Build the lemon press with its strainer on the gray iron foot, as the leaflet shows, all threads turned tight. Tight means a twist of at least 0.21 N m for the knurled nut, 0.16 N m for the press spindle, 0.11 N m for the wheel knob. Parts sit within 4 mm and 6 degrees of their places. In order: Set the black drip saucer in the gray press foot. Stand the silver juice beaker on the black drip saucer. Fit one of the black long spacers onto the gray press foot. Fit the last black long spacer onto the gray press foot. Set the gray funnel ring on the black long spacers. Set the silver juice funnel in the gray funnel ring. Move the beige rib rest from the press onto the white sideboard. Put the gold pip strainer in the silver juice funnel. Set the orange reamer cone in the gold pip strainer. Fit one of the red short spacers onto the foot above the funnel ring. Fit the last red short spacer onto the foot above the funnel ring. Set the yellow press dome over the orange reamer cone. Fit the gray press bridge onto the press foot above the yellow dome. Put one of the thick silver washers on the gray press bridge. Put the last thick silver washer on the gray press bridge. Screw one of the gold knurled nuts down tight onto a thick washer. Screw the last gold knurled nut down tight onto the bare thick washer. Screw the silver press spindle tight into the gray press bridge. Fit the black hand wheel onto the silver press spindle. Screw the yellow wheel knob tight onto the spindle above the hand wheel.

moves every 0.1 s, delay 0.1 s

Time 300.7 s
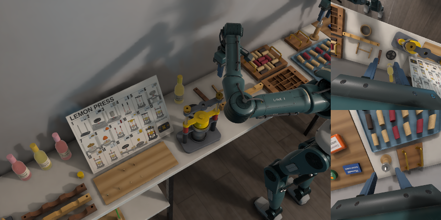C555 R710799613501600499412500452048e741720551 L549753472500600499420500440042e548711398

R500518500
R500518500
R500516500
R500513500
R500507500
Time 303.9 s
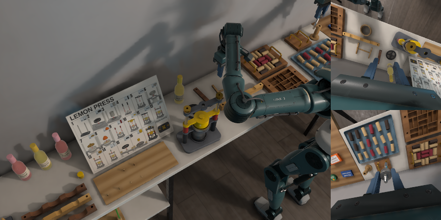C555 R681765577501600500412501452029e748701547 L549753472500600499420500440042e548711398

R469479462e485485502
R469478463e482483502
R469478463e479484502
R470479463e477485501
R470479463e475484500
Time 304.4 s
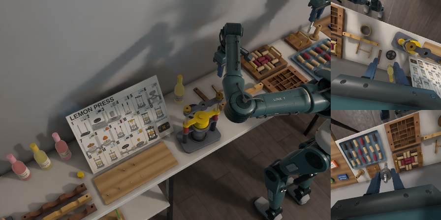C555 R664754556501600500412501452029e738692548 L549753472500600499420500440042e548711398

R469478462e472482499
R469478462e470482498
R469478462e469483496
R469479463e468483494
R471480465e469484493
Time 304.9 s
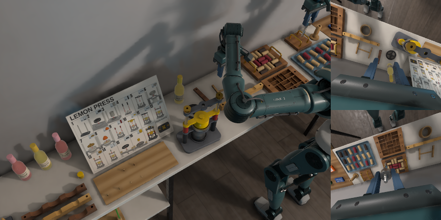C555 R648742535501600500412501452029e721683546 L549753472500600499420500440042e548711398

R475482468e472485492
R481486476
R487491485
R494495493
hold
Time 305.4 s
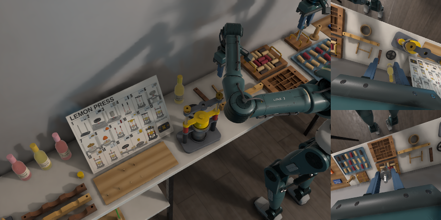C555 R639736524501600500412501452029e711677542 L549753472500600499420500440042e548711398

hold
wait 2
B500501500
B500504500
B499507500
B499509500
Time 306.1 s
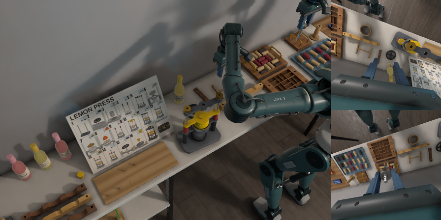C555 R638736524501600500412501452029e710677541 L549752471500600499420500440042e547711397

B499511500
B499514500
B499516499
B499518499
B499520500
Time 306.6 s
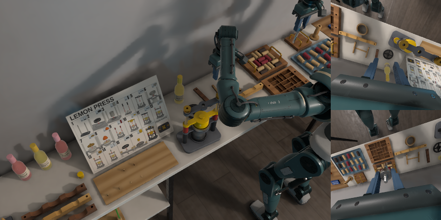C555 R632736519501600500412501452029e704678537 L543753467500600499420500440042e541711393

B498523500
B498525500
B498526500
B498528499
B498531499
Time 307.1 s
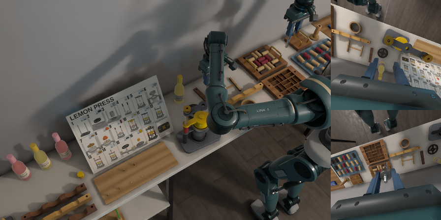C555 R623736512501600500412501452029e695677530 L533753460500600499420500440042e532711386

B498532500
B497533500
B497535499
B497536499
B497537499
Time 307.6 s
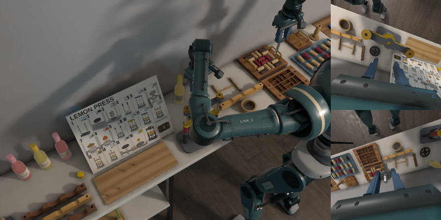C555 R609736502501600500412501453029e681677520 L519753450500600499420500440042e518711376

B497538500
B497539500
B497540499
B497539499
B497539499
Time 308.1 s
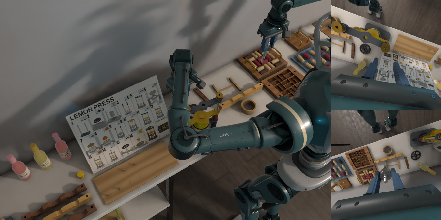C555 R590736488501600500412501453029e661677505 L500753437500600499420500440042e497711362

B497540500
B497540500
B498539499
B498539499
B497539499
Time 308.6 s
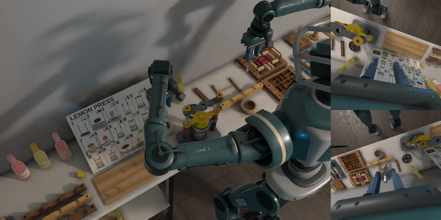C555 R572736476501600500412501453029e643677492 L483753424500600499420500441042e479711349

B497538500
B497537500
B497536499
B497534499
B498533499
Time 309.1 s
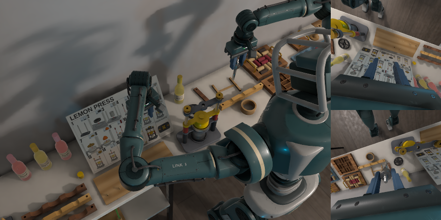C555 R556736464501600500412501453029e627677480 L466753413500600499419500441042e463711338

B498531500
B498530500
B498529500
B498527499
B498525499
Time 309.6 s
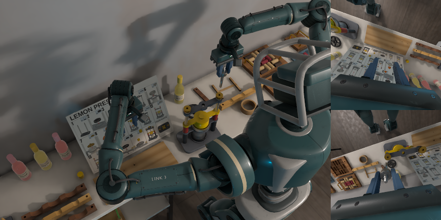C555 R542736454501600500412501453029e614677471 L452753403500600499419500441042e449711329

B498522500
B498520500
B499518500
B499516499
B499513500
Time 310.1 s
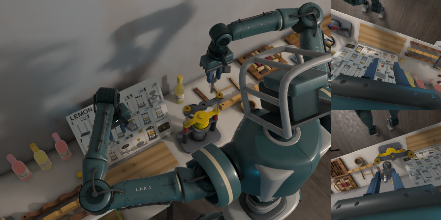C555 R533736447501600500411501454029e605677464 L443752397500600499419500441042e441711322

B499511500
B499509500
B499506500
B500503500
hold
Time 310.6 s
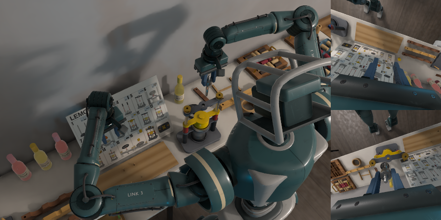C555 R529736444501600500411501454029e602677462 L439753394500600499419500441042e437711320

hold
hold
hold
R497507496
R495514493500499500500
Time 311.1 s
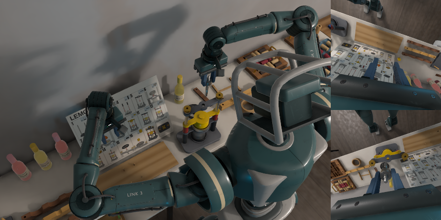C555 R529737444501600500411501454029e601678462 L439752394500600499419500441042e437711320

R495517494
R497516496
R499510498
hold
hold
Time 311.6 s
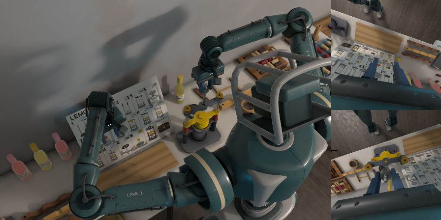C555 R528743442501600500412501453029e599680463 L439753394500600499419500441042e437711320

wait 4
R500503500
R500507500
R500508500
R500508500
R500507499
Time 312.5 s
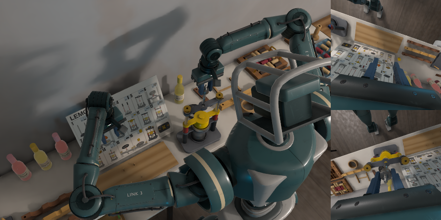C555 R528746442501600500412501453029e598681463 L439753394500600499419500441042e437711320

R500506499
hold
R500501500
hold
hold
R500506500
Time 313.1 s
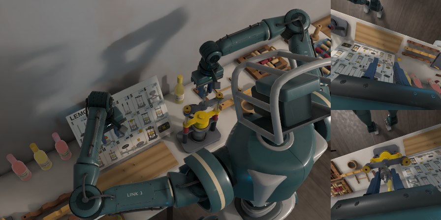C555 R528748442501600500412501453029e598682464 L439753394500600499419500441042e437711320

R500512500
R500515500e498503501
R500515500
R501512500
R501509500
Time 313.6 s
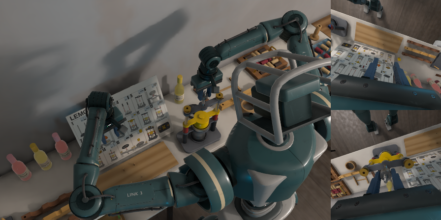C555 R528756442501600500412501453029e597685465 L439753394500600499419500441042e437711320

R500505500
hold
hold
R500500500500520500500
R500501500500540500500
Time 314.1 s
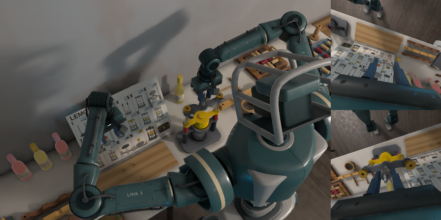C555 R528757442501600500407501463029e597685465 L439753394500600499419500441042e437711320

R500501500500547500500e498488494
R499501500500548500500
R499501500500548500500
R499501500500548500500e497488492
R500501500500548500500
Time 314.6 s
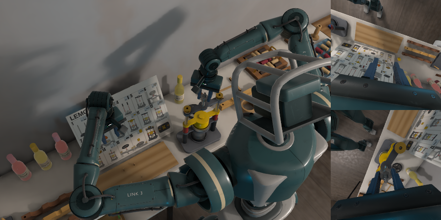C555 R528757442501600500414501550029e596679461 L439753394500600499419500441042e437711320

R500501501501545500500
R500501501500528500500
R499500500500510500500
hold
hold
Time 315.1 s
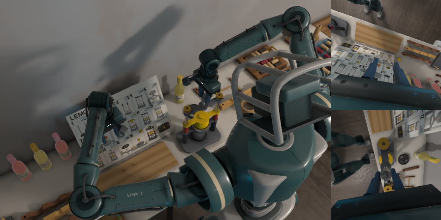C555 R528757442501600500443501582029e595676459 L439752394500600499419500441042e437711320

R500501501500499500510
R500501501500499500509
hold
R500500500
R500500499500496500500
